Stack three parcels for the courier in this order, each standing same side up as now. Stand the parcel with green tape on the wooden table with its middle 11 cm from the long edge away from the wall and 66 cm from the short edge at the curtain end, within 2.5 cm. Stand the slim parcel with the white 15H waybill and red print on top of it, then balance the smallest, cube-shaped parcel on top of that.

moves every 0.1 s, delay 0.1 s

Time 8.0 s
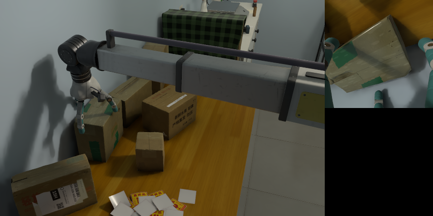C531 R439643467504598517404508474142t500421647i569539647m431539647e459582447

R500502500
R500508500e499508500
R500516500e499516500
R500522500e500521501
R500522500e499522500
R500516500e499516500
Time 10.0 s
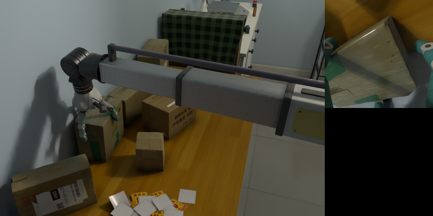C531 R440652467504598517404508474128t500420646i559534647m441534647e459592447

Rt500510503i493496502m507496502
Rt500519504i484491502m518489502
Rt500523504i476486501m526484501
Rm525483500
Rm526481500
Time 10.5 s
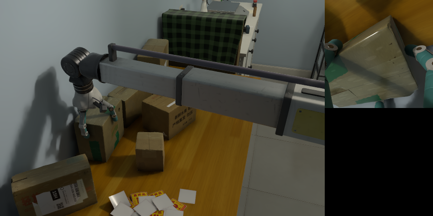C531 R440652468504598517404508474114t500427647i548528649m444535647e460592447

Ri484491499
hold
R499501499500500499500
hold
hold
hold
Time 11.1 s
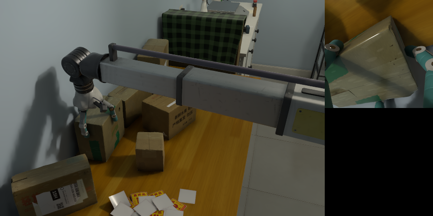C531 R440652468504598517404508475114t500427647i547529649m443535647e460592447

R498497499i484491499m525480500e497496499
R498491499e497490499
R498483499t500516503m524480500e498483499
R501475499i483491499m522480500e499479498
R501468499e499476496
R501466499i482491499m523479500e499476495
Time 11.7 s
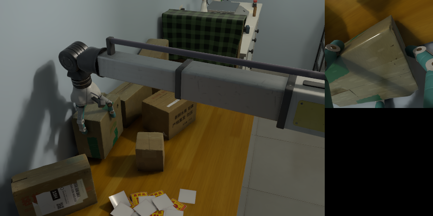C531 R439645467504599516404509474114t500429648i548530649m444536647e459583447

R500466500e499477496
R500468500e500477498
R500467500500500500500e500477498
R501468500t499514502i482491499m522478500e501477498
R501468500e501477498
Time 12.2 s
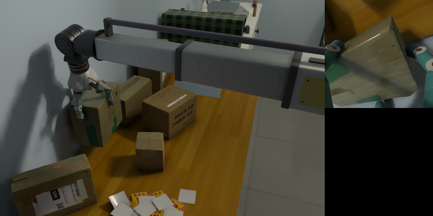C531 R439631467505598518404509475114t500429648i547530649m443536647e459570447

R501468499e501477499
R501468499e500477498
R500468499e500477498
R500468500e500477499
R500471500t499514502i482492499e500477500
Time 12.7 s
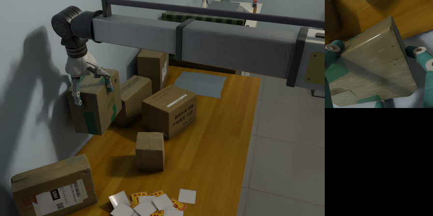C531 R439620467505598518404509475114t500429647i547531649m443536647e459558447

R501476500t499514502e501479501
R501484499t499514502
Rt499513503
R500500499t499513503
Rt499514503i483492500
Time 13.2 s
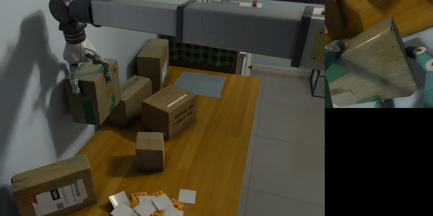C531 R439612467505599516404509474114t500429648i547531649m443536647e459552447

Rt499514502m523479500
Rt498514502i483493499
R503499500t498514502i483493499
R507499500502499500500t498513502
R516499500502498500500t498513502
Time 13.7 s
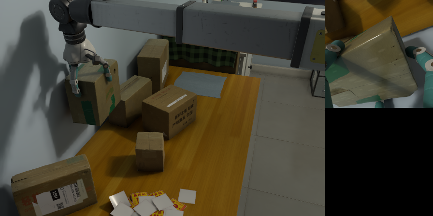C531 R440612467504598517404509474114t500429648i547531649m443536647e460552447

R527499500501497500500t498513502
R539499499501496499500t498513502m524480500
R548499498501495499500t498513502
R553499497501495500500t498513502i484493499
R555499497501494500500t498513502
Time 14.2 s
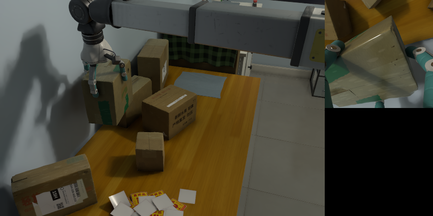C531 R458613467504598517406509468114t500429648i547531649m443536647e480552446

R554499495501494500500t498513502
R554499494501494499500t498513502
R554499492501494499500t498513502
R554499491502494499500t498513502i484494499
R554499490502494500500t498513502
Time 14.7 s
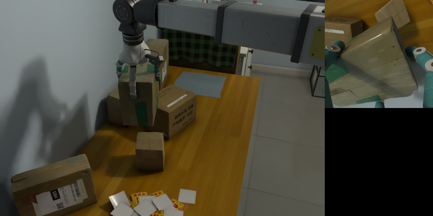C531 R486613464502599517410509458114t500430647i547531649m443536647e509552441

R553499489501494500500t498513502
R553499489501494500500t498513502
R552499487501494499500t498512503
R553499486501494499500t498512503
R552499484501494500500t498513503i485494500
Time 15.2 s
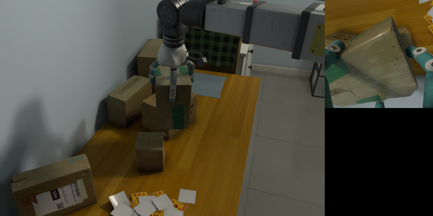C531 R513612458500599517415509448114t500429648i547531649m443536647e536552433

R552499483501494500500t497513502
R551499481501494500500t497513502
R548499482501494500500t498513502
R542499484502495500500t498512502
R532499487502496499500t498512502
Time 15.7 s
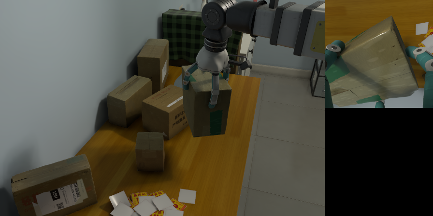C531 R539612450497599517421508439114t500429648i547532649m443536647e561552423

R521499490501497499500t498512502
R511500494t498512502
Rt498512502i484495499
Rt498512502
R500499500t498512502
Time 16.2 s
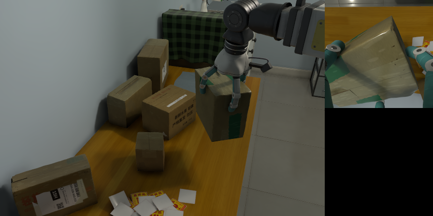C531 R547612446498599517424509436114t500429648i547532649m443536647e567552420

R501499500501500501500t498512502
Rt498512502
Rt498512502
R500500499t498512502
R500505499t498512502e500507498
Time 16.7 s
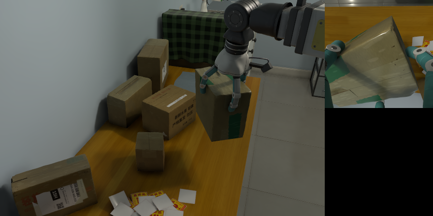C531 R547612446497599517424509436114t500429648i547532649m443536647e567552420

R500511500t498512502e500514499
R500518500t498512502e500518500
R500524500t498512502e500521500
R500528499t498512502e500523500
R500528499t498512502e500523500
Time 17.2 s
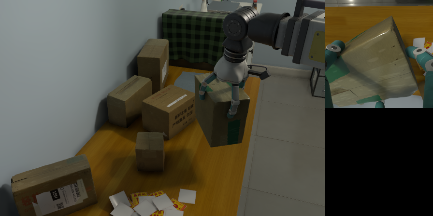C531 R547621446497599516423508436114t500430648i547532649m443536647e567561420

R500528500t498512502e500523500
R501527500t498512502e501523499
R501527500t498512502e501523499
R500526499t498512502e501523499
R500527499t498512502e500523499
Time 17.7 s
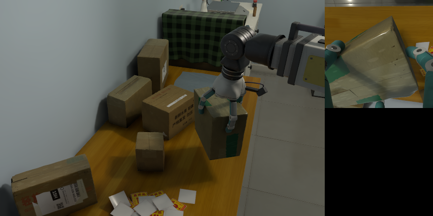C531 R547633446497599516424508436114t500430648i547532649m443536647e567574420

R500526500t498512502e500523499
R501527500t498512502i484496499e500523500
R500527500t498512502e500523499
R500526499t498512502e500523499
R500522499t498512502e501523498
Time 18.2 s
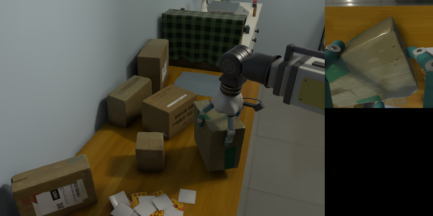C531 R547646446497599516424508436114t500430648i547532649m443536647e567586420

R500516500t498512502e501518497
R500507500t498512502e500510499
Rt498512502e500503499
Rt498512502
Rt498512502
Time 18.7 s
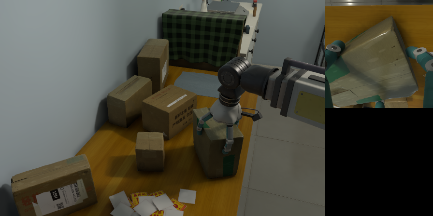C531 R547651446497599517423509436114t500430648i547532649m443536647e567591420

Rt498512502
Rt498511502
Rt498511502
R501500500t498512502
R501501500t498512502m524479500e501504498
R500502499t498512502e501505498
R500503499t498512502e500506498
R500498500t498512502
Rt498513502i485496500m527480500
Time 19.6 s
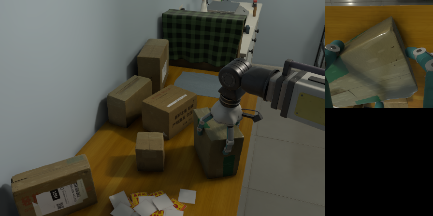C531 R547652446496598517423508436114t500429647i546532649m442535647e568591420

Rt498513503m526481501
Rt498512503i485495500
Rt498512502
R500501500500500500500t498509503i486495500m524482501
Rt499505501i494498500m510492501
Rt500501500i500501500m499500500
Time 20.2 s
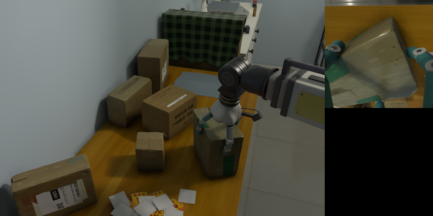C531 R547652446497599516423508436115t500428648i546532649m442536648e567591420

Rt500501500i501501500
Rt500500501
Rt500499500i501500500m500499500
Rt500499500i502501500m499500500
Rt500497500i507503500m495502501
Rt500494499i515506499m489503500
Rt500492499i518507498
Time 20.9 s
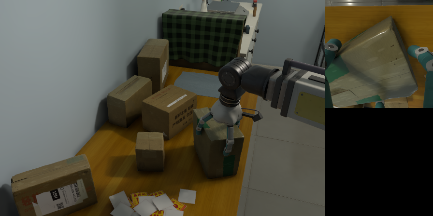C531 R547652446497599517423508436137t500420647i558537649m432541647e567591420

Rt500493498i515505498
hold
Rt500500499i504501499
Rt500502501
Rt500503502
Rt500504502
hold
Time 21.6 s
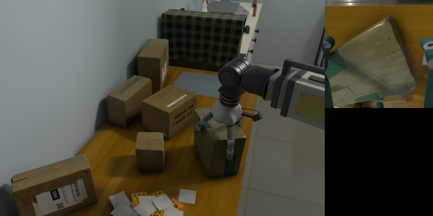C531 R547652446497598517423509436142t500416646i570541647m429541647e567591420

Rt500505502
R500497499
R500490499t500504502e500490499
R500481500e500482500
R500474500e500477499
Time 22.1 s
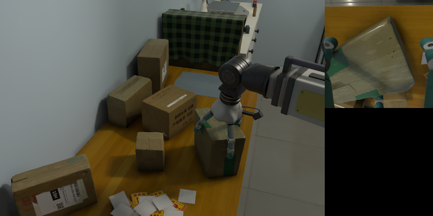C531 R547648446497599517423509436142t500420647i571541647m429541647e567587420

R500471500e500476498
R500471500t500499500e500477498
R500473500t500498499e500477500
R500478500e499478501
R500487500e499487501
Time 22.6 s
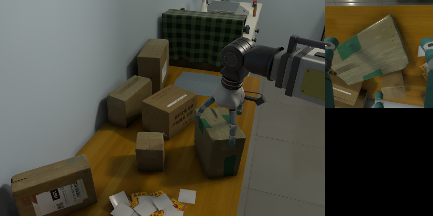C531 R547635446497598517423509436142t500419647i571541647m429541647e567575420

hold
hold
hold
hold
R495500501501498500500t500501500i499499500m501499500
R488500503501496500500t500505500i496497500m504497500
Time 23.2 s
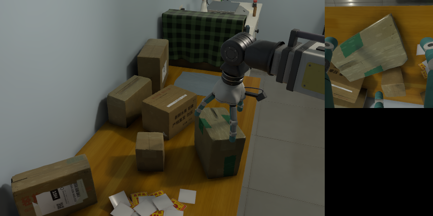C531 R547634446497599517424509436142t500418647i570541647m429541647e567574420

R477500505501493501500
R467499506502490502500t500504500i497498500
R457499505503487502500t500500501i500499500
R449499504503485502500t500505501i493496502m507496502
R445499502502483503500t500500499i500500499m500500499
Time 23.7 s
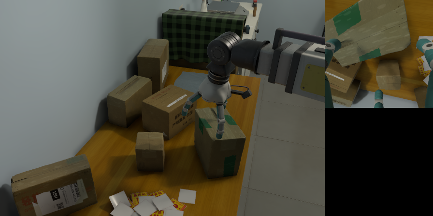C531 R528634449491598520438510423135t500424648i565537647m435538648e553574422

R445499499501483504500t500500499i499500500m501499500
R446498496501484504500t500508501i489494502m511494502
R445498494501484503500t500501500i501501499m500500499
R446498490501484503500
R446498488500484503500t500495499
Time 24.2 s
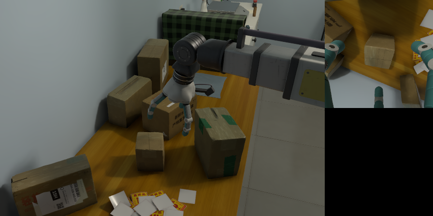C531 R502633447481597518460509409125t500428647i560535648m440535648e532574423

R448498485499484503500m497502499
R448499483499485503500
R449499480499485503500
R449499477499484503500
R451499476499484503500
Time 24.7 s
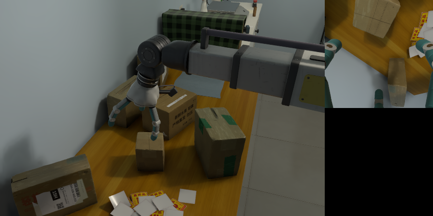C531 R474633438473596510486507401134t500425647i565538646m435537647e511574421

R452499474498485502500
R454499471498485502500
R455499470498484502500
R456499467498484501500
R457500466498484501500
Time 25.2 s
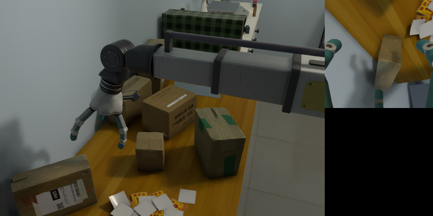C531 R448632421469595498517504402134t500425647i565538646m435537647e490574415

R458500464498484501500
R461499463498484500500
R466499466498486500500
R472499471498489500500
R482500480498492500500
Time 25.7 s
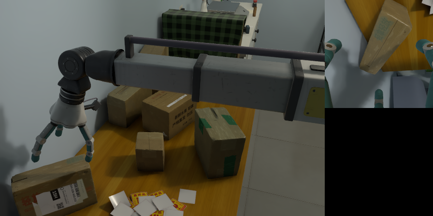C531 R430632405470595488540501409134t500425647i565538646m435537647e471574405

R489500488499495500500
R495500494
hold
hold
hold
